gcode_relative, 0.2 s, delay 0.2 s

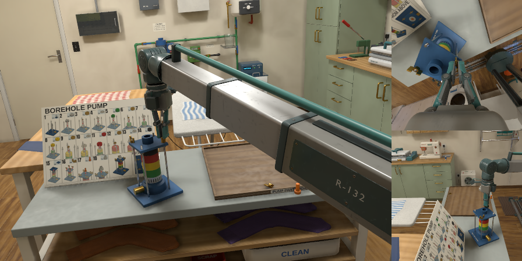R 793 403 216, 0 -1 -100, -45 -89 1, 6. Camera -205 356 581, 94 -5 -35, -9 -99 -8

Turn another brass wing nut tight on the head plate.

G91 G1 X-0.3 Y0.0 Z0.1 A0.0 B-0.2 C-23.6 S8.1
